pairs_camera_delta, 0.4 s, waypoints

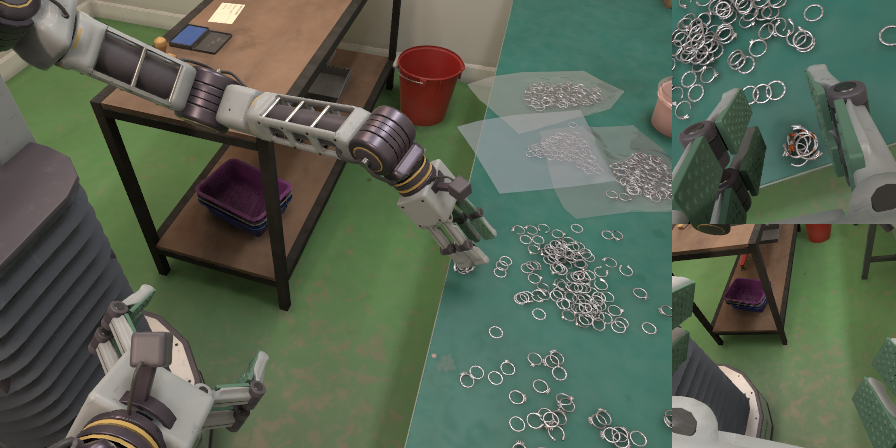R -135 111 511, 10 -33 94, 85 52 9, 112. L 217 32 833, 66 65 38, -39 73 -56, 41. Camera 700, 0 -68 -74

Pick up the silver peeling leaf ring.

R: position x=+0 y=+0 z=+0 rotation rx=+0.0 ry=+0.0 rz=+0.0 | L: position x=+0 y=+19 z=+19 rotation rx=+0.0 ry=+0.3 rz=+0.4 grip=-10
